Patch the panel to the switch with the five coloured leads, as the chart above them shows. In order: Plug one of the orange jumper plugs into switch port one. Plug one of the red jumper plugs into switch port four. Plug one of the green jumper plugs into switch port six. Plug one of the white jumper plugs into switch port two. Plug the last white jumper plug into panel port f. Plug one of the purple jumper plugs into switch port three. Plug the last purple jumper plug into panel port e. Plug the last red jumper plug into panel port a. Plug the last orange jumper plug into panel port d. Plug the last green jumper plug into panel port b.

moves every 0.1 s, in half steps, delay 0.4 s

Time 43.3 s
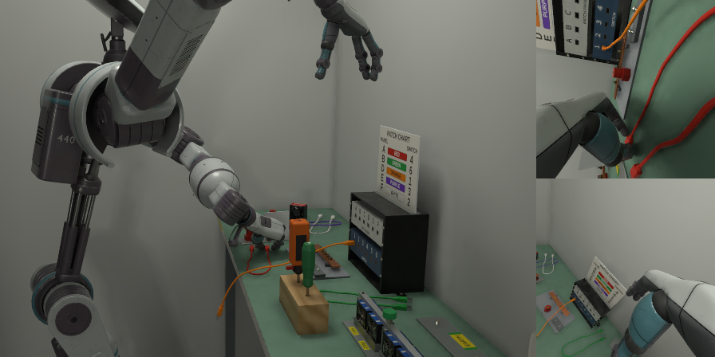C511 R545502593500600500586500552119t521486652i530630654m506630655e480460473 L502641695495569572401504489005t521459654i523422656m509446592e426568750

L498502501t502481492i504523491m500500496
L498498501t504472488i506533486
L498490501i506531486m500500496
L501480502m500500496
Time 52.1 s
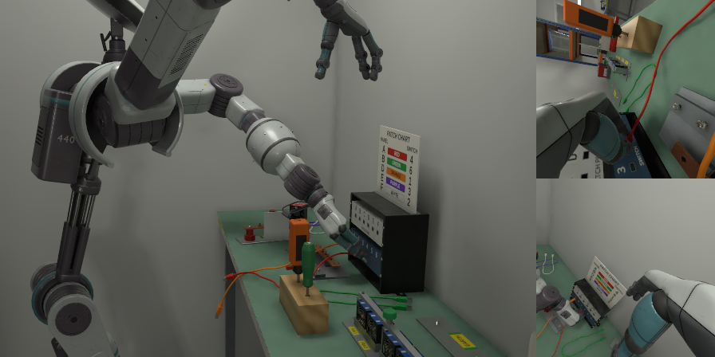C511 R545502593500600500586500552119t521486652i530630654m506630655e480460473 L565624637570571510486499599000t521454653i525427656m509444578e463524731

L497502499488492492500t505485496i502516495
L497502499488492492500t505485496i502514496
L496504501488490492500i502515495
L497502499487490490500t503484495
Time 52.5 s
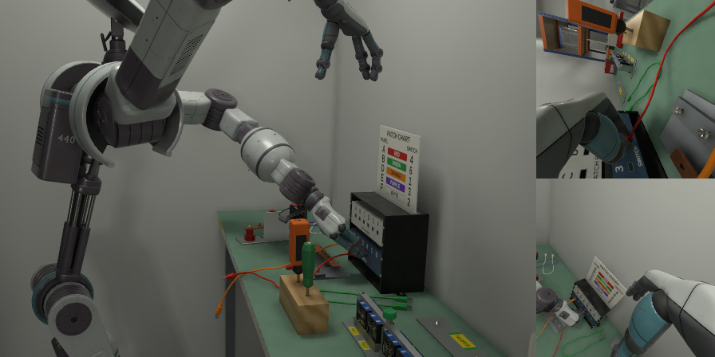C511 R545502593500600500585500552119t521486652i530630654m506630655e480460473 L565624638572569509480508598000t521455653i524427655m509444578e457536736

L497500499487490490500t502486495
L496502500488490492500t502483494i503517494
L497500499491492493500t502480493i503520493
Lt503477492i504523492
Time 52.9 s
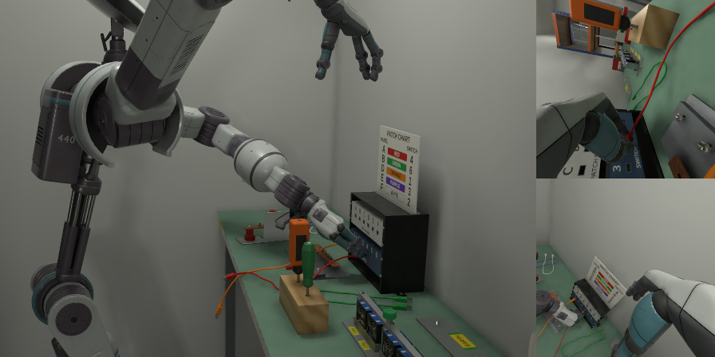C511 R545502593500600500586500552119t521486652i530630654m506630655e480460473 L564625638575566509474517595000t523455654i524427656m509444578e450551739

L500502500t502482494i503518494
L500500500499500498500t502486495i502515495
Lt502486496
hold
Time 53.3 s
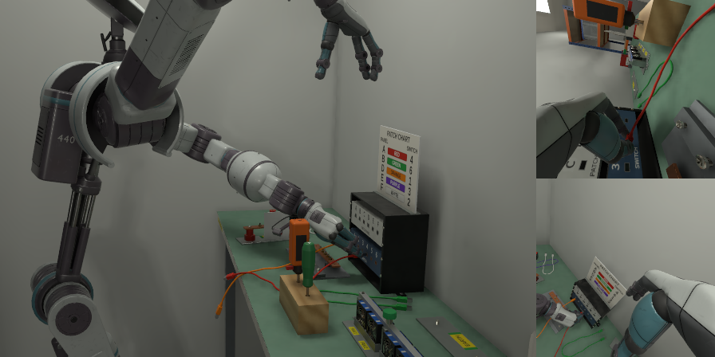C511 R545502593500600500585500552119t521486652i530630654m506630655e480460473 L564625638577563509470525592000t523455653i524427656m509444578e443565740

hold
L502500499509508505500
L503500501519516510500
L506492504525520514500t502484495i503516495
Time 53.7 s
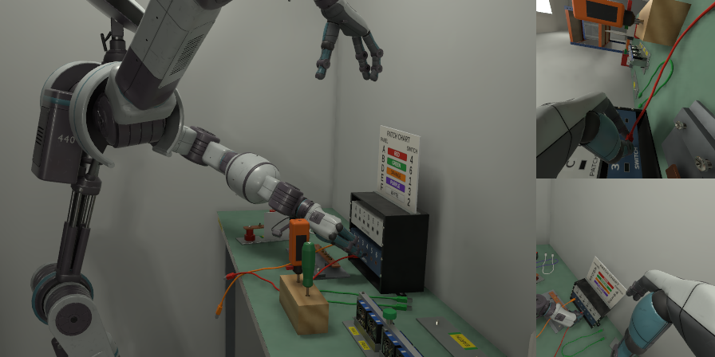C511 R545502593500600500586500552119t521486652i530630654m506630655e480460473 L564625638578562508470525592000t523455653i524427656m509444578e442567740

L501498504526522516500t502481494i503519494
L506498504518516512500t503478492i504522492
L507498506t502476491i504525490
L506502504
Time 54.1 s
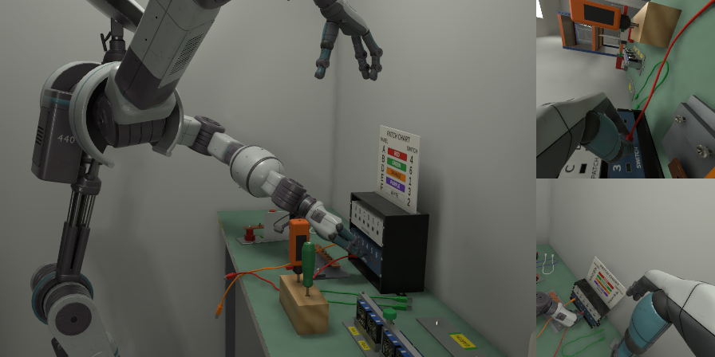C511 R545502594500600500586500552119t521486652i530630654m506630655e479460473 L564624638576564508476517595000t523455654i524427656m509444578e446558740

L508498503t502479493i504522492
L510498503t502486495i503515495
L512500502t502484494i503517494
L514500503t502481493i503520493
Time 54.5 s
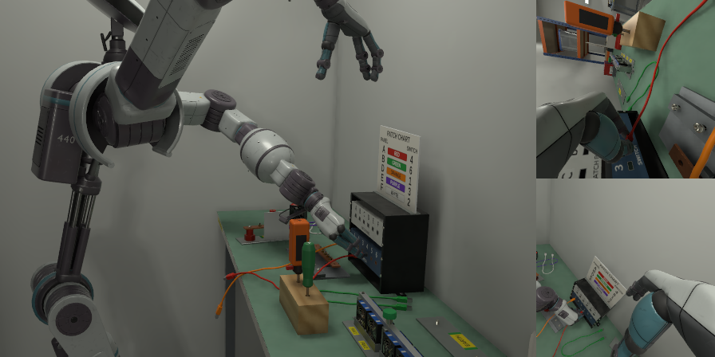C511 R545503593500600500586501552119t521486652i530630654m506630655e480460473 L565625638573568508483506598000t522455653i524427656m509444578e456537737

L514500503t502478492i503523491
Lt502475491i504526490
Lt503472489i505528488
Lt503471489i506529488
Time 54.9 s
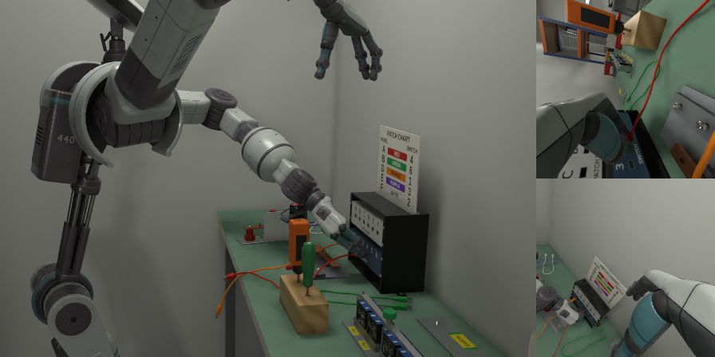C511 R545502593500600500586500552119t521486652i530630654m506630655e480460473 L566624638572568508483506598000t523455653i524427656m509444578e457535736

L508502503502500499500i505529488
Lt502472489
hold
Lt501483494i502518494
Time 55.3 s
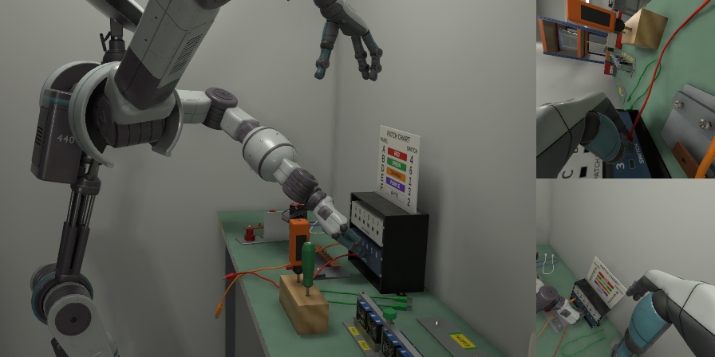C511 R545502593500600500586500552119t521486652i530630654m506630655e480460473 L567624639572569508483506598000t523455653i526427656m509444578e458535735

L503500503t500497499i499503499
L501500502t500501500i499500500
L498504501501498497500i500499500
L495506498503498497500t500501500
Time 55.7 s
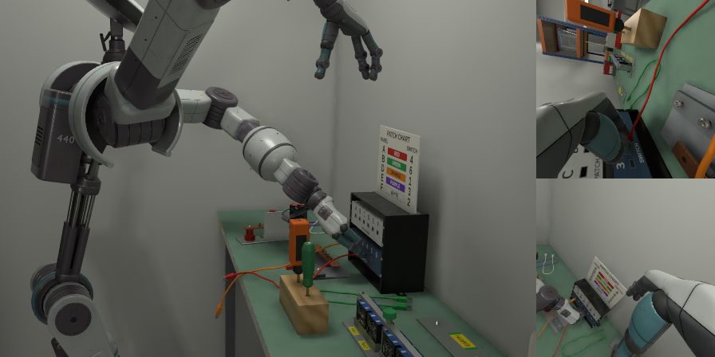C511 R545502593500600500586500552119t521486652i530630654m506630655e480460473 L567624639572568508484505598000t523455653i525427656m509444578e458534735

L493510499503496497500t500501500
L493506499t500504500i499497499
hold
Li499496499
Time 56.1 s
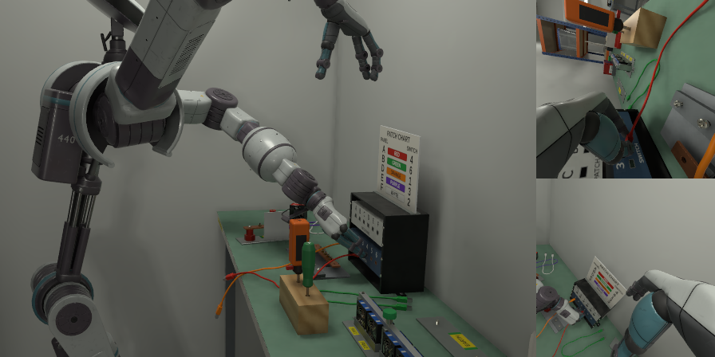C511 R545502593500600500586500552119t521486652i530630654m506630655e480460473 L566625639573568509483505598002t523457653i524425656m509444578e458535735

Lt500501500i500499500m500502503
Li500501500m500500505
Lt499498500m499502514
Lt499495500i501505500
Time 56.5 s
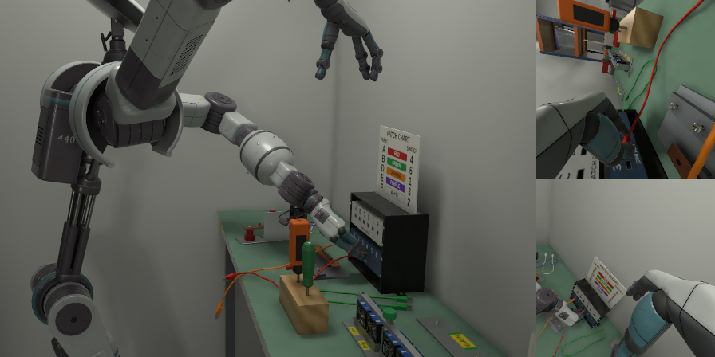C511 R545502593500600500586500552119t521486652i530630654m506630655e480460473 L565626639574567511481504598007t522460653i523422655m509444578e456539736

Lt499495500i501506500
Lt500495500i501506500
Lt500497499i500505499
Lt502481493i503520492m501500498
